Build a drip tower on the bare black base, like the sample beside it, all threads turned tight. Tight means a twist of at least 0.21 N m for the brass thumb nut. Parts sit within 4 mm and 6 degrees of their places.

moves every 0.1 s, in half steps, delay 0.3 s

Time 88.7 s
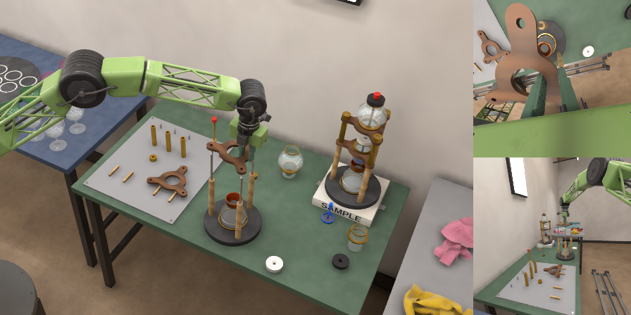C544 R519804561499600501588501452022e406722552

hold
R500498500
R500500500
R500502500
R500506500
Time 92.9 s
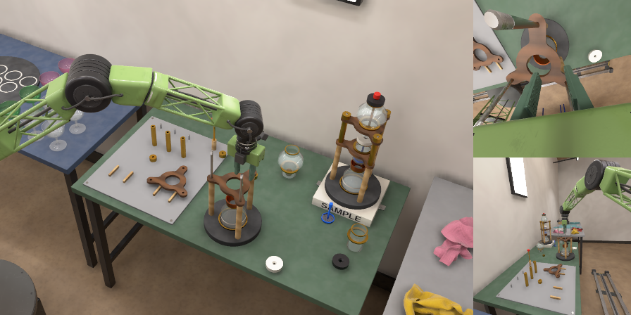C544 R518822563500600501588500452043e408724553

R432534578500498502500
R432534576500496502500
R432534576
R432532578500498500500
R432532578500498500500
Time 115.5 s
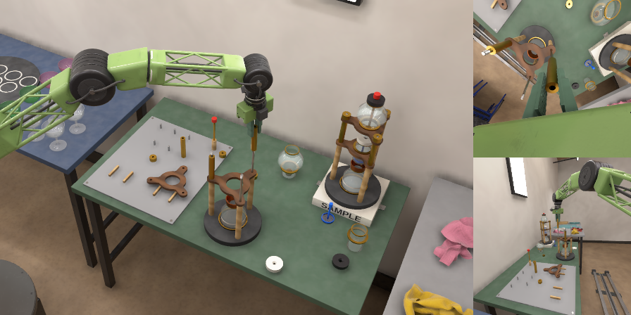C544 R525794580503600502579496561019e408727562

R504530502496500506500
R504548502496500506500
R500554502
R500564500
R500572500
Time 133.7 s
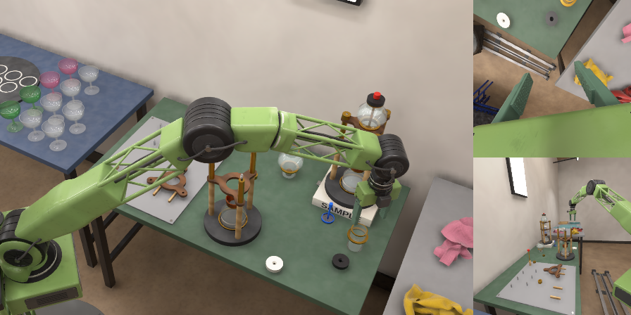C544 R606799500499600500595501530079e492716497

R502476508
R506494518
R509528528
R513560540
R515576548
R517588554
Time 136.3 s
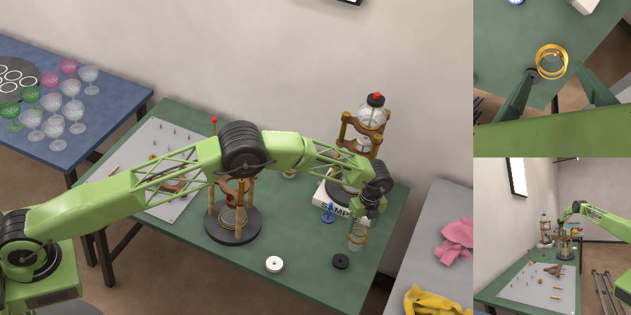C544 R619862542500600500595500530079e513755523

R500532500
R500524500
R500512500
hold
hold
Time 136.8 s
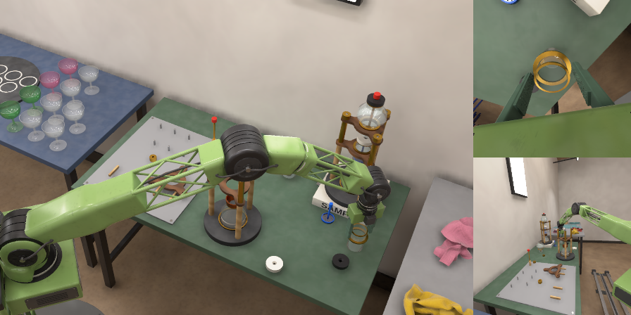C544 R618871543500600500595500531071e515760524

R500498500500500500480
hold
hold
hold
hold
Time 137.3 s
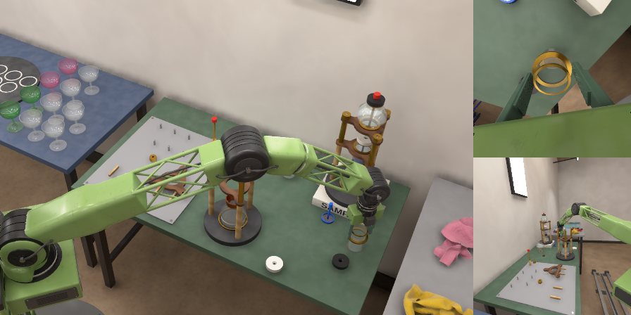C544 R618871543500600500595500531063e515760524

hold
R500500500500500500495
hold
hold
hold
hold
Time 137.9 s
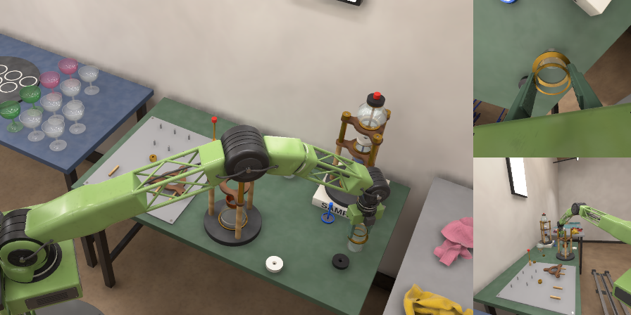C544 R618871543500600500595500531055e515760524

R500482500
R496460502
R478442505500504500500
R456436509500506500500
R432434512500508500500
R414440516500512500500
R405446520500514502500
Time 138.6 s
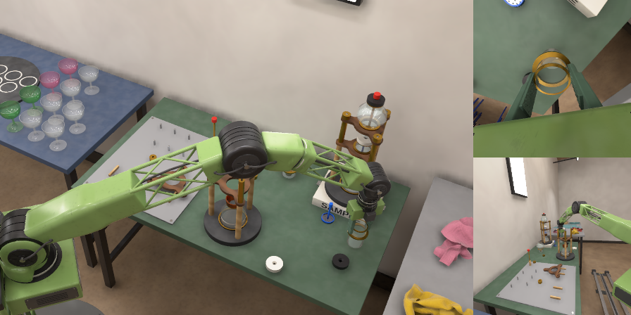C544 R617865544500600500596500529055e513754524

R403446522500514502500
R403446522500512502500
R403446520500512502500
R405446520500514502500
R405446520500514502500
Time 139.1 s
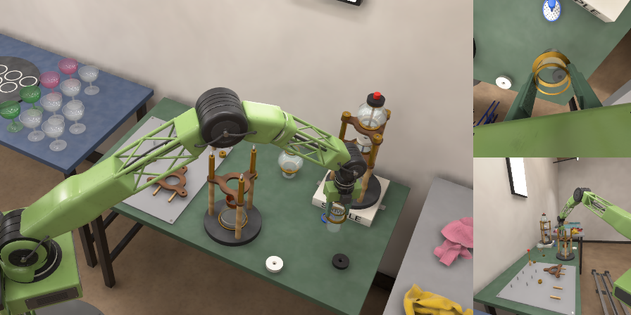C544 R594849548500600500598500519055e497727526

R403446520500512500500
R403446520500512500500
R405444522500514502500
R405446520500514502500
R405446520500514502500
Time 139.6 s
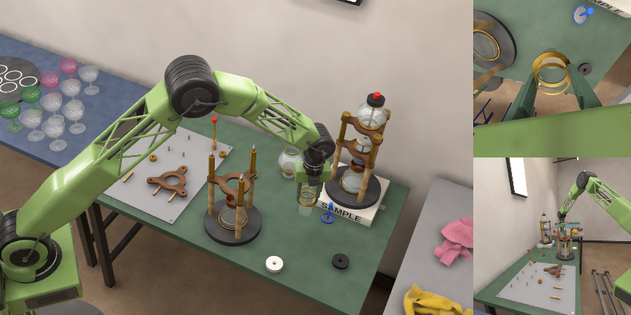C544 R568835554500600500600500507055e477705528

R403446522500512502500
R405446520500512502500
R405446520500512500500
R405446520500514500500
R405446520500514502500
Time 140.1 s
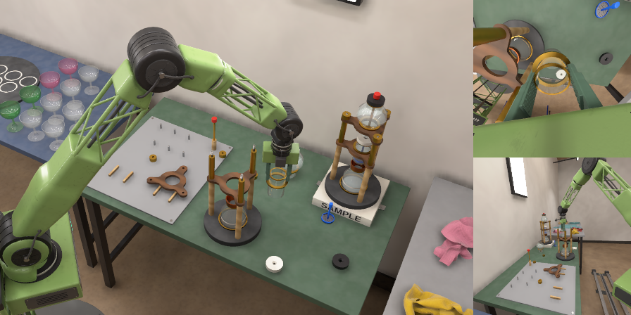C544 R540819560500600500600500494055e452684529

R416452518500512502500
R432466516500510502500
R456496511
R476524505500504500500
R490542504
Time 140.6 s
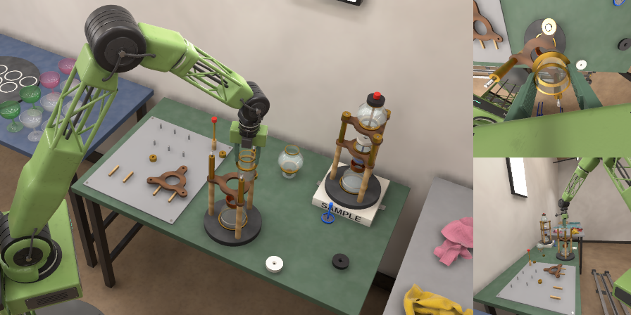C544 R516806565500600500598500482055e431671527

R498540502
R502526500
hold
hold
R500500500
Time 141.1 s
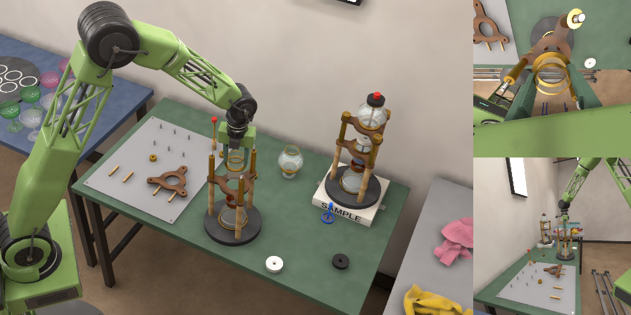C544 R511812566500600500598500479055e432672529

hold
hold
hold
R500512500
R500526498
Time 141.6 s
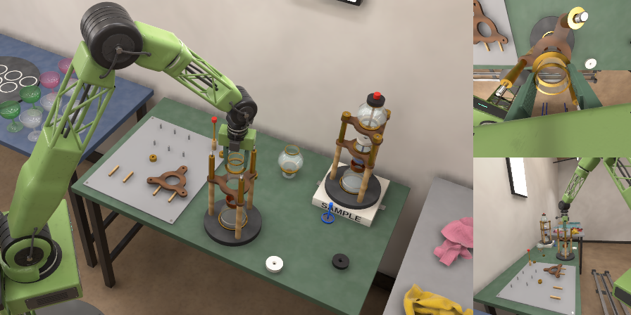C544 R511814566500600500598500479055e433673530

R500532498
R498528498
R498536500
R500548500
R500552502
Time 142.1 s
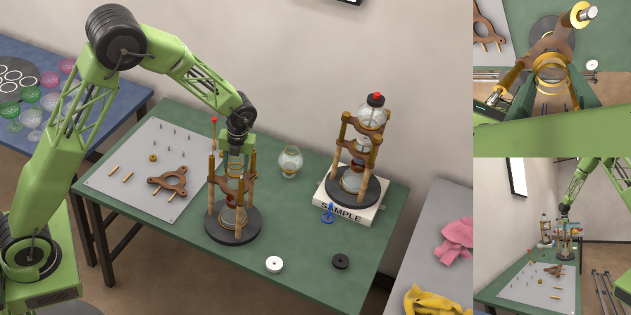C544 R511819565500600500598500479055e435674531

R500550500
R500538500
R500524500
R498510500
R500504500
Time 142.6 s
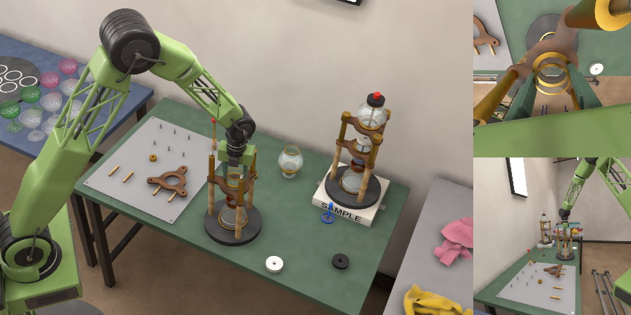C544 R511832566500600500598500479055e444680534

hold
hold
R500502500500500500515
hold
hold
hold
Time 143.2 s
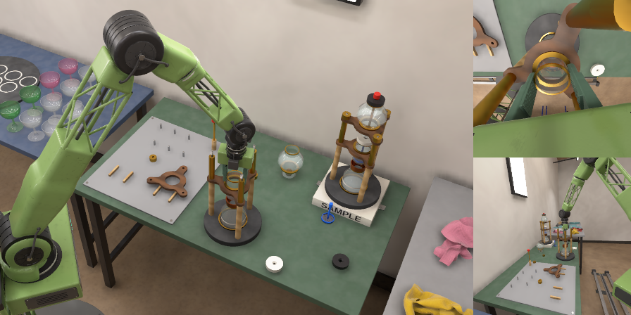C544 R511834566500600500598500479055e444681535

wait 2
R500480500
R502460500
R504444498
R512442498500502500468
R532454491502502500500
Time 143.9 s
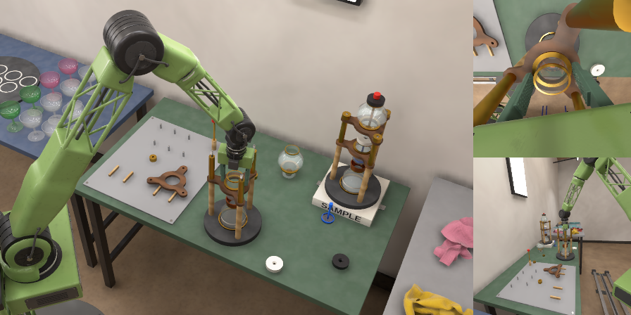C544 R511832566500600500598500479070e444680534

R558474486504502500500
R583492480504504500500
R597500478504506498500
R605510481506506498500
R604518487506506498500
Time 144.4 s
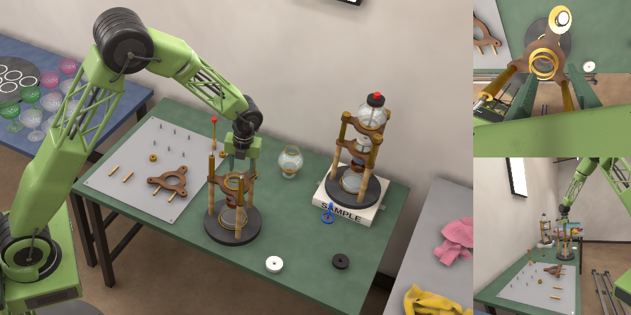C544 R518820564500600502598500478048e441677530

R602530495506506498500
R596542504506504496500
R592554512506504496500
R586562520506506496500
R583568524504506496500
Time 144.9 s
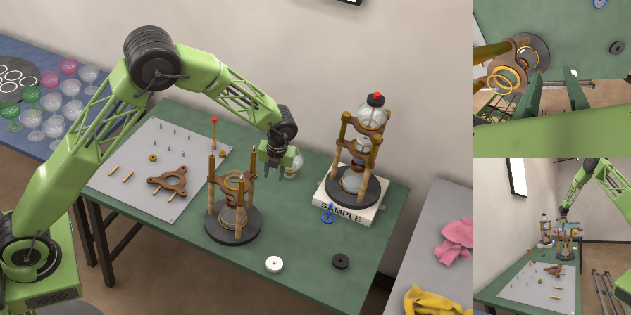C544 R547824560501600507596501472038e462691528

R579568526504506496500
R579568526506504498500
R579568526506504498500
R581568526506506496500
R579566526506506496500
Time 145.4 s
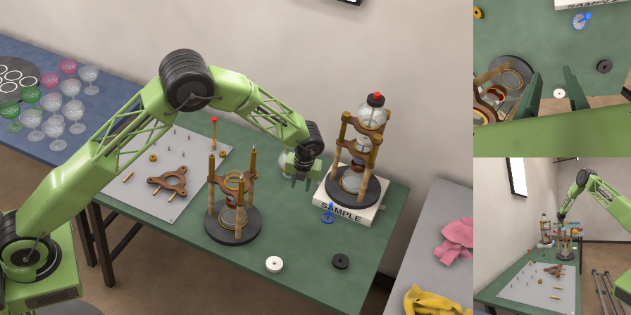C544 R568839565503599511595500468038e478706531

R577564524506506496500
R573562524506504496500
R558548519504504498500
R540534513
R520514507502502498500
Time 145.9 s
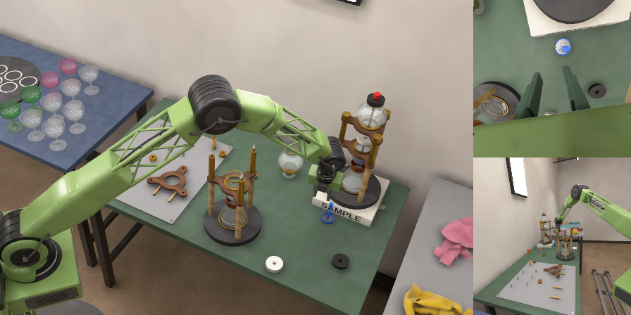C544 R590857571505599516593501464038e495728535

hold
R500500500
hold
hold
hold
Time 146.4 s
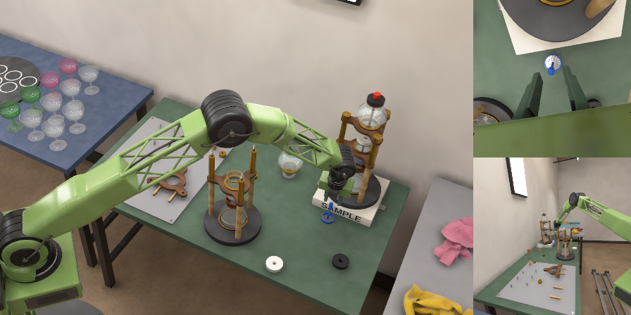C544 R599865574507598518592501462038e502739536

hold
R498518504
R498534506500498498490
R498538506
R498526502
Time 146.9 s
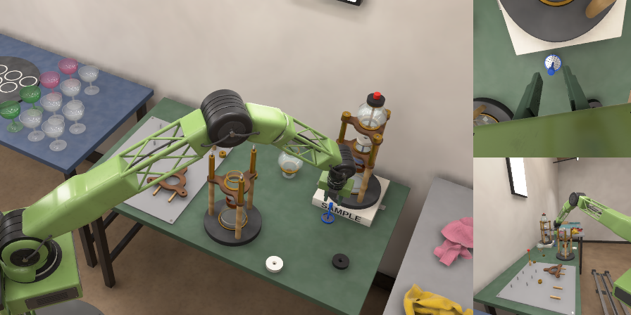C544 R599865574507598518592500462038e502739536

R500514500
hold
hold
R500498500500500500482
hold
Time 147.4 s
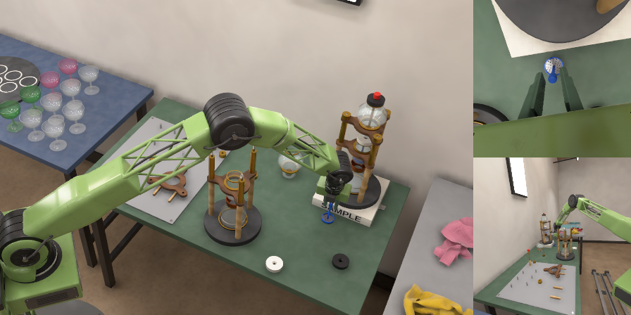C544 R598872575508598518593500462028e504743537

hold
hold
hold
hold
R500482500500500500496
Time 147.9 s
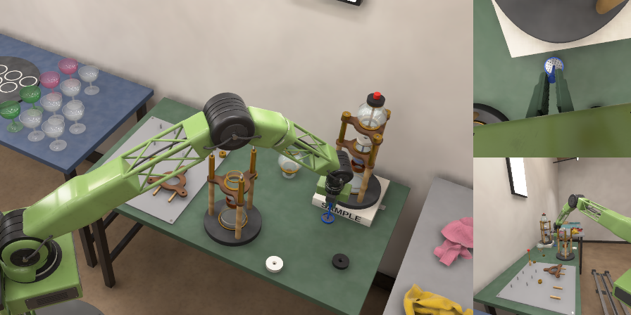C544 R598872575508598518593500462013e504742537

R496460500
R480438497
R460430495
R436426494
R420430492
R414432492500500502500
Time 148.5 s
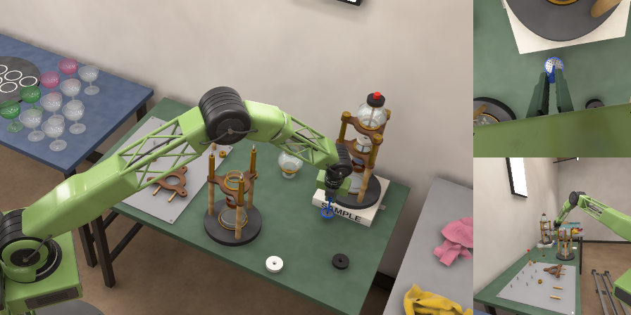C544 R596863575508598518593500462013e501737536

R412432492
R412432492
R414432492
R414432492
R412432494
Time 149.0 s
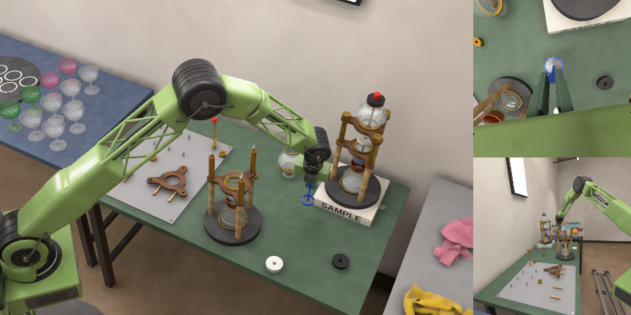C544 R572842572508598519593500462013e480709533

R412432492
R414432492
R414432492
R414432492
R414432492
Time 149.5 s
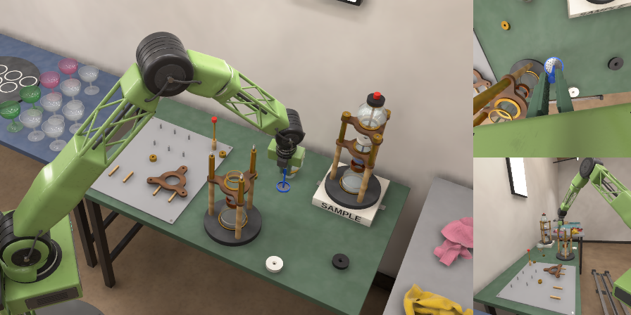C544 R551826570508598519593500462013e463692530

R414432492
R414432492
R416434492
R426444494
R442460495
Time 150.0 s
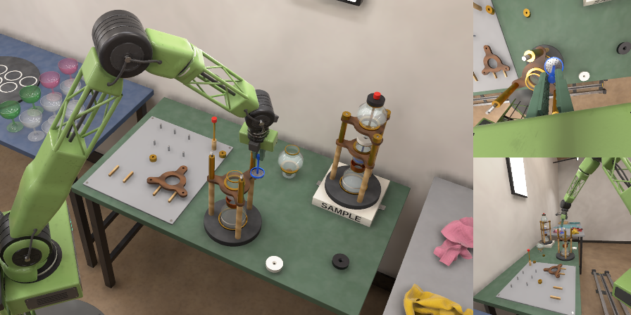C544 R527807568508598519593500462013e440675525

R464492497
R480522497
R494540500
R498542500
R500528500
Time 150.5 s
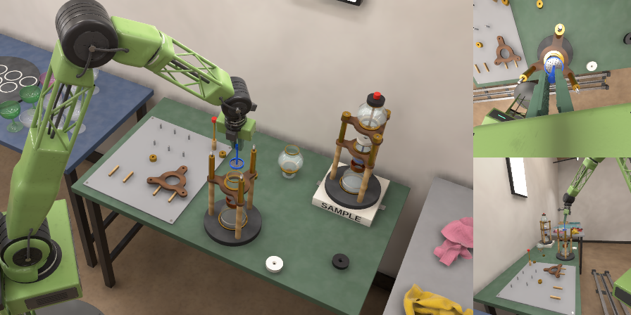C544 R511798567507598518593500462013e422666521

hold
hold
hold
hold
hold
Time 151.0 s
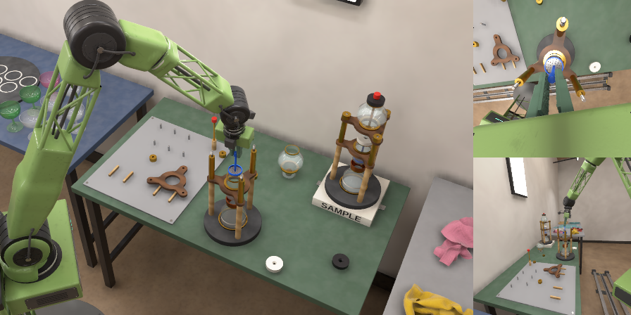C544 R511805567507598518593500462013e425668522

R500514500
R500528500
R502532500
R500528500
R500530500
R500538500
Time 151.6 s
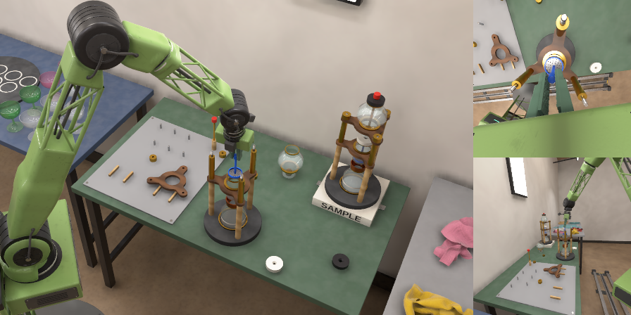C544 R511809567507598518593500462013e427669523

R500544500
R500548500
R500548500
R500548500
R500546500
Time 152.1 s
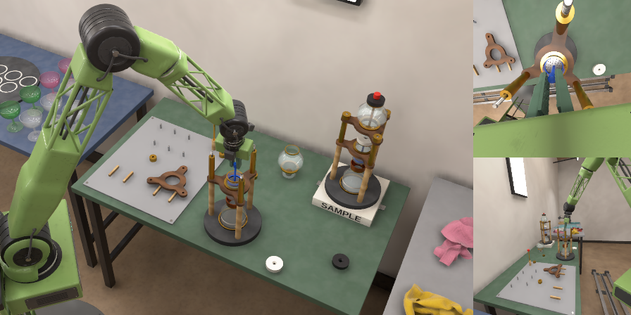C544 R511819567507598518593500462013e433672525

R500544500
R500534500
R500522500
R500512500
hold
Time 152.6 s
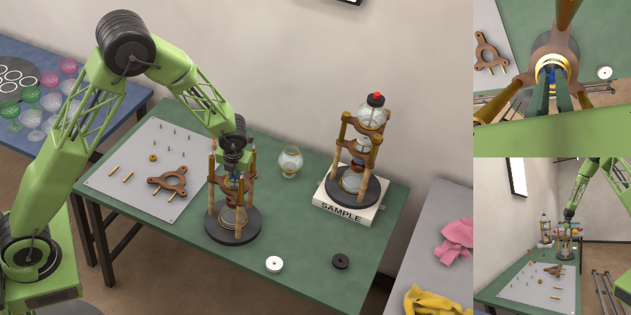C544 R511831567507598518593500462013e441677529

hold
hold
R500502500500500500510
R500502500500500500506
hold
hold
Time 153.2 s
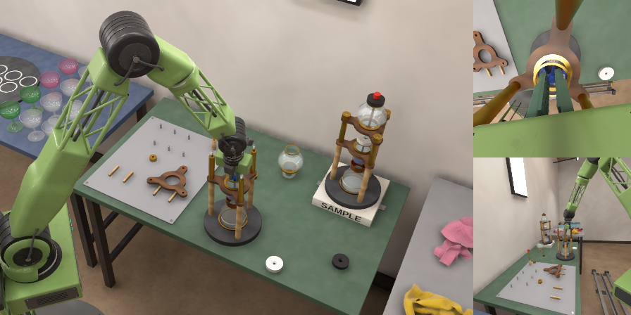C544 R511833567507598518593500462013e443678529

hold
hold
R500478500
R500456500
R500440498
R510440494500502500540
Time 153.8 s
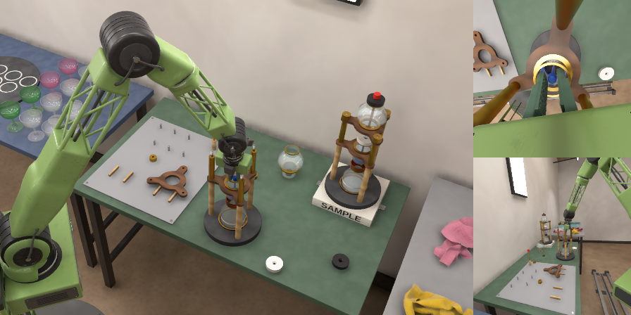C544 R511833567507598518593500462019e443678529

R529452481498508502540
R551472467498512502540
R575492456496516504540
R587502444496520504531
R588522438494524504500
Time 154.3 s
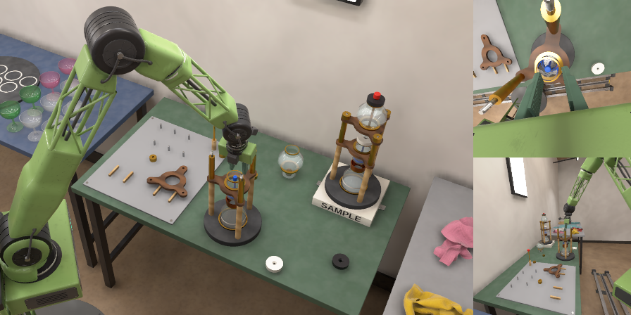C544 R517819563507598517591501458049e437674524

R578540436494526504500
R558564439494526504500
R540582441494526504500
R523592447494524504500
R517598450494522504500
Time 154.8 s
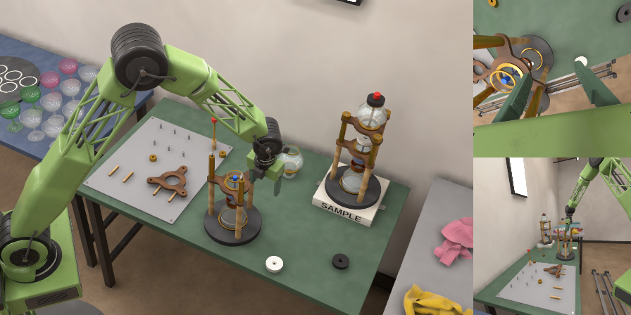C544 R536825548506599512581502441080e450681520

R515600450496522504500
R513598448496522504500
R511598448494522504500
R513598450494522504500
R513594452494522504500
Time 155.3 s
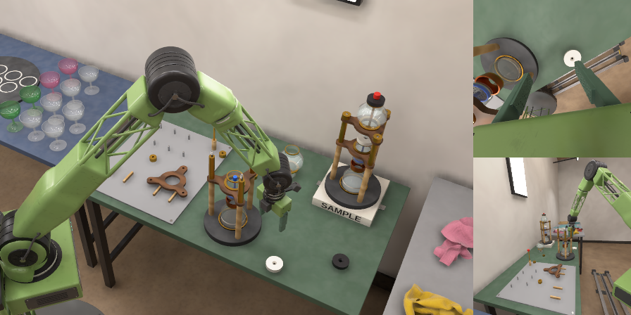C544 R543853533503600506564502423080e472697516

R513588454496520504500
R509570464496516502500
R507550476498510500500
R502524488498506500500
hold
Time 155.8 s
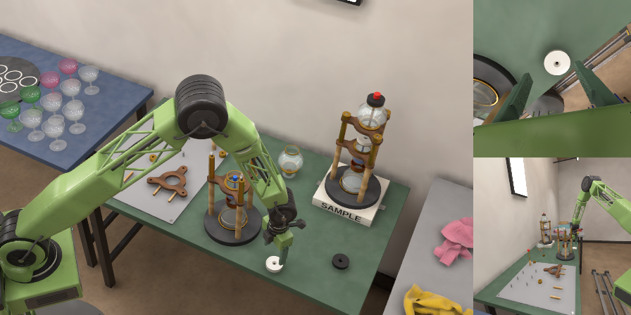C544 R546877520500600501548501413080e489713512

hold
hold
hold
R500516502500498500492
R500532504
R500538504
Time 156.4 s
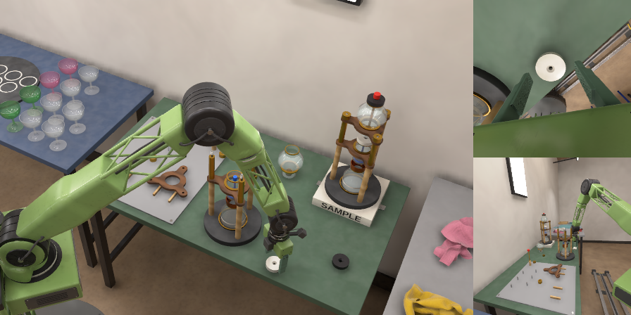C544 R546880519500600500546500411080e491716512

R500528502
R500514500
hold
hold
R500500500500500500481
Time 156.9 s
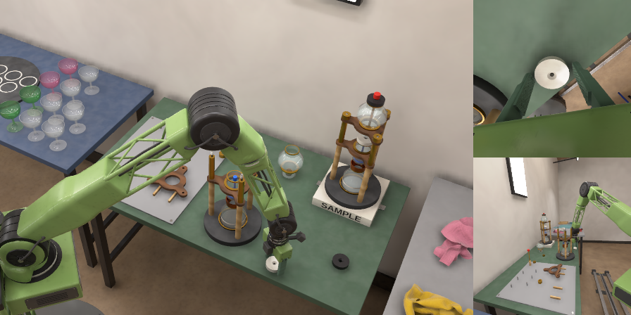C544 R546887519500600500547500412072e494720513

hold
hold
hold
hold
R500500500500500500494
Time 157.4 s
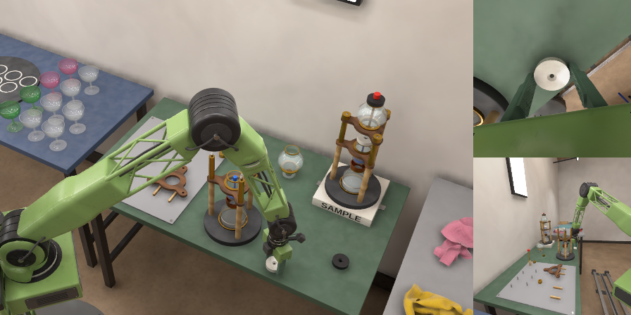C544 R546887519500600500547500412057e494721513

hold
hold
R500482500
R500462502
R498436510
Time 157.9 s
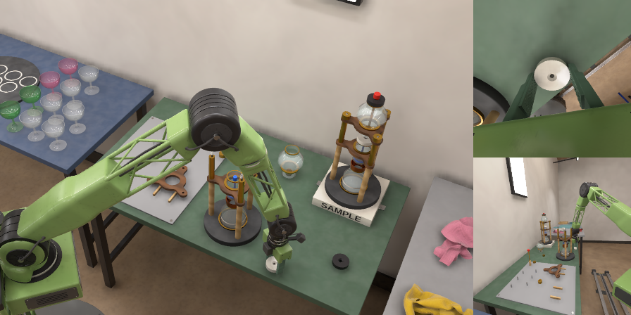C544 R546887519500600500547500412057e494721513

R495418520
R489408532
R487406542
R487406546
R487404546
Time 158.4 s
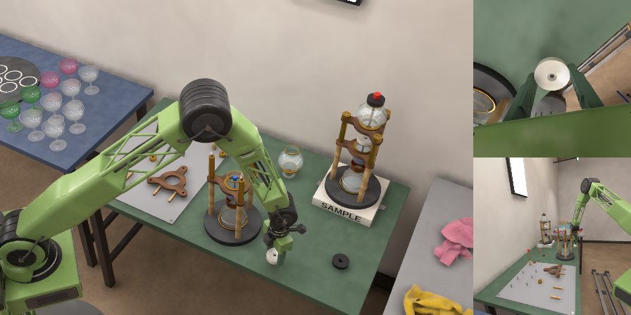C544 R546872522500600500547500412057e484708514

R487404546
R487406546
R487406546
R487406548
R483408548
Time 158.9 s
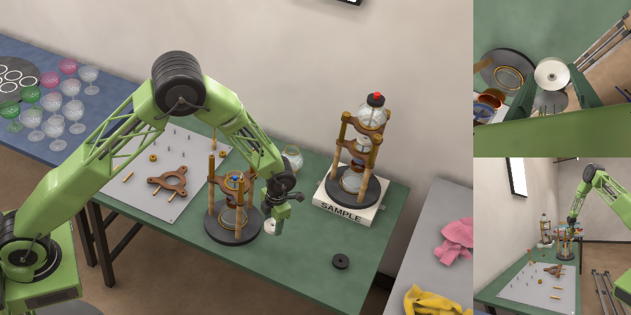C544 R542847535500600500547500412057e467693519

R473414549
R457428555
R440444560
R424468560
R417486556
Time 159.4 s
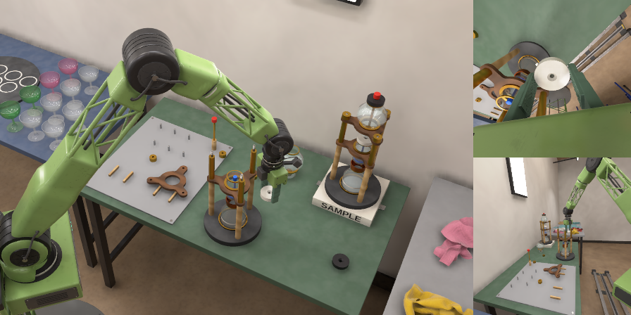C544 R536822548500600500547500412057e451682524

R419496550
R429502542
R453512527
R476520513
R492516506
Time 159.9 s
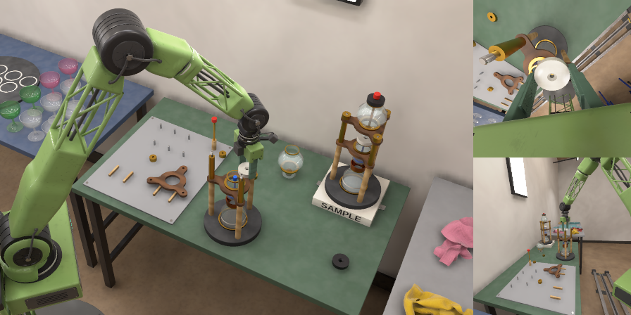C544 R516816563501600500547499412057e436675529

hold
hold
hold
hold
R500516500
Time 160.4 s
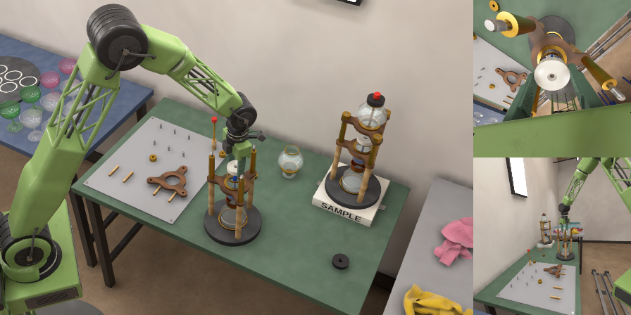C544 R511819566500600500547500412057e436675531

R498530500
R498532500
R498522500
R500520500
R500518500
R500510500
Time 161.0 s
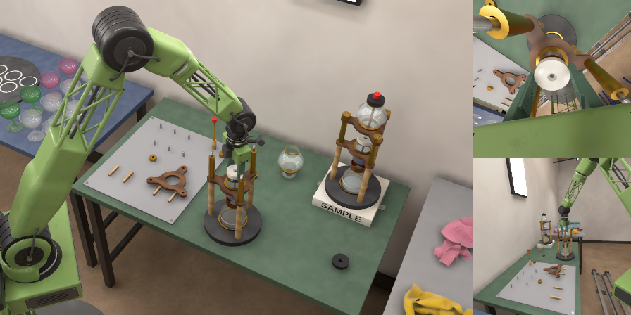C544 R511825566500600500547500412057e439677532

hold
R500504500
hold
R500504500500500500514
hold
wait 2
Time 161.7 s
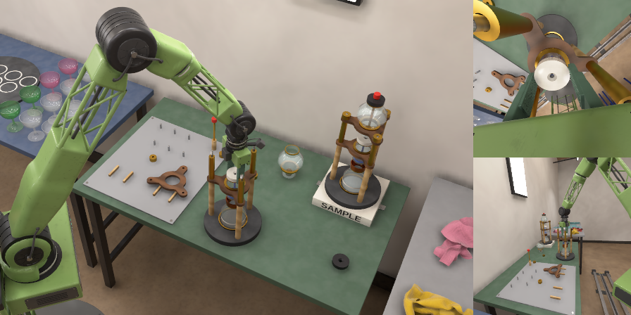C544 R511827566500600500547500412058e441678533

hold
hold
R500482500
R500464500
R500444500
R500438500500500500471
